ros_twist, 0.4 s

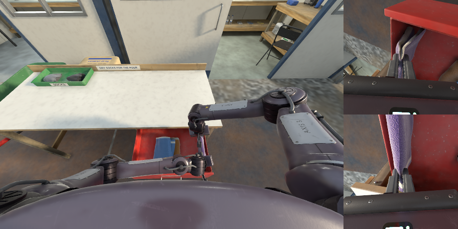R 456 -193 809, 17 -30 -94, 0 95 -31, 8. L 305 -192 807, 34 -41 -85, -1 90 -44, 8. Base. Head 0 54. Camera 128 -2 1506, 58 0 -81, 0 -100 0

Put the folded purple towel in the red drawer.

right_twist: {linear: {x: 0.005, y: 0.018, z: -0.040}, angular: {x: 0.00, y: 0.00, z: 0.00}}
right_gripper: {position: 0.004}
left_twist: {linear: {x: 0.005, y: 0.020, z: -0.042}, angular: {x: 0.00, y: 0.00, z: 0.00}}
left_gripper: {position: 0.004}
cmd_vel: {linear: {x: 0.000, y: 0.000}, angular: {z: 0.000}}
head: {pan: 0.00, tilt: 0.00}
